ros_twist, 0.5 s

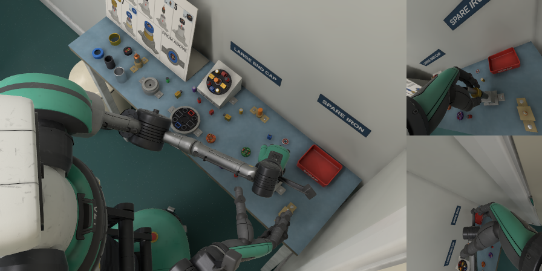R 436 -10 378, 34 92 -22, 80 -40 -44, 96, tips 15 -12 123, 21 106 124, 4 106 125, -13 107 122, -28 104 102. L 527 149 108, 0 0 -100, -48 -88 0, 18, tips 14 -28 125, 24 -61 126, 6 -62 125, -11 -43 56, -22 -42 51. Base. Camera 320 -202 1166, 2 41 -91, 99 -10 -3

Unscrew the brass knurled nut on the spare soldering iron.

right_twist: {linear: {x: 0.000, y: 0.000, z: 0.000}, angular: {x: 0.00, y: 0.00, z: 0.00}}
right_gripper: {position: 0.096}
right_thumb: {thumb_x: 0.000, thumb_y: 0.000, thumb_z: 0.000}
right_index: {index_x: 0.000, index_y: 0.000, index_z: 0.000}
right_middle: {middle_x: 0.000, middle_y: 0.000, middle_z: 0.000}
right_ring: {ring_x: 0.000, ring_y: 0.000, ring_z: 0.000}
right_little: {little_x: 0.000, little_y: 0.000, little_z: 0.000}
left_twist: {linear: {x: 0.002, y: 0.001, z: 0.001}, angular: {x: 0.00, y: -0.01, z: -1.09}}
left_gripper: {position: 0.026}
left_thumb: {thumb_x: -0.006, thumb_y: 0.026, thumb_z: 0.004}
left_index: {index_x: 0.004, index_y: -0.019, index_z: 0.004}
left_middle: {middle_x: 0.000, middle_y: -0.016, middle_z: 0.004}
left_ring: {ring_x: 0.000, ring_y: 0.000, ring_z: 0.000}
left_little: {little_x: 0.000, little_y: 0.000, little_z: 0.000}
cmd_vel: {linear: {x: 0.000, y: 0.000}, angular: {z: 0.000}}
